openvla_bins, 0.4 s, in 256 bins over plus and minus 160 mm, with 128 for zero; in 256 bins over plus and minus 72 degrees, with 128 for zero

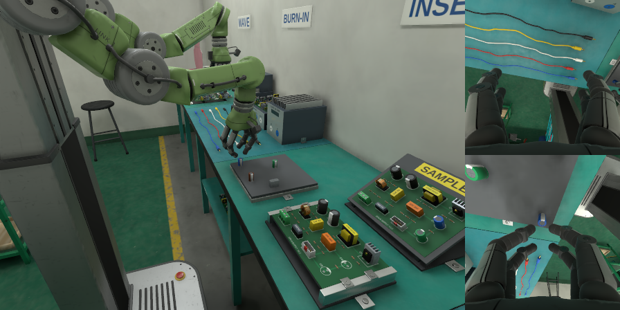R 16 -19 836, -10 78 61, -85 26 -46, 20, tips 19 -18 147, 18 18 147, -18 18 147, -18 -18 147. L -46 -286 1057, 2 90 44, 46 38 -80, 126, tips 18 74 147, 18 -74 147, -18 -74 147, -18 74 147. Base. Camera 1227, -3 -90 -44

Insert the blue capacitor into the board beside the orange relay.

129 141 134 128 128 128 43 128 128 128 128 128 128 128 128 128 128 128 128 128 128 128 128 128 128 255 128 128 128 128 128 128 128 128 128 128 128 128 128 128 128
